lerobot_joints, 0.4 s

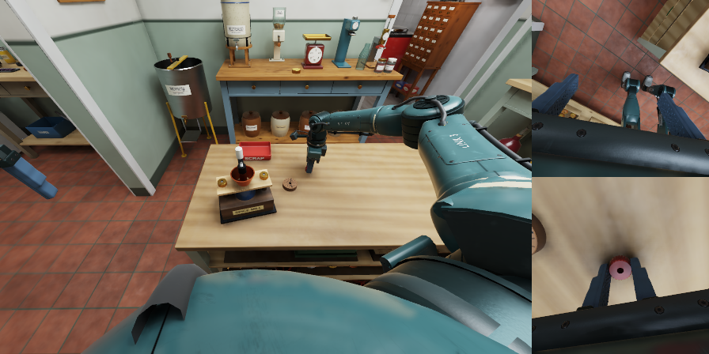R joints 87 48 -117 61 -77 64 -46, 542 -415 19, 0 0 -100, 83 -55 0, 29. L joints 121 60 -104 106 -72 98 -135, 421 292 300, 0 0 -100, 0 -100 0, 110. Torso joints 398. Base. Head -23 46. Camera 103 -31 527, 64 -27 -72, -39 -92 0
{"right_j1.pos": 87.2, "right_j2.pos": 48.0, "right_j3.pos": -116.5, "right_j4.pos": 61.3, "right_j5.pos": -77.0, "right_j6.pos": 63.9, "right_j7.pos": -45.5, "right_grip.pos": 26, "left_j1.pos": 121.4, "left_j2.pos": 60.1, "left_j3.pos": -104.4, "left_j4.pos": 105.9, "left_j5.pos": -71.7, "left_j6.pos": 98.4, "left_j7.pos": -134.8, "left_grip.pos": 100, "t1.pos": 397.8, "forward.pos": 0.0, "left.pos": 0.0, "turn_left.pos": 0.0, "pan.pos": -22.8, "tilt.pos": 45.8}

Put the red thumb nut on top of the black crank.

{"right_j1.pos": 94.4, "right_j2.pos": 50.3, "right_j3.pos": -117.1, "right_j4.pos": 71.6, "right_j5.pos": -79.2, "right_j6.pos": 68.3, "right_j7.pos": -59.2, "right_grip.pos": 16, "left_j1.pos": 121.5, "left_j2.pos": 60.1, "left_j3.pos": -104.3, "left_j4.pos": 105.8, "left_j5.pos": -71.6, "left_j6.pos": 98.6, "left_j7.pos": -134.9, "left_grip.pos": 100, "t1.pos": 396.5, "forward.pos": 0.0, "left.pos": 0.0, "turn_left.pos": 0.0, "pan.pos": -22.7, "tilt.pos": 45.7}
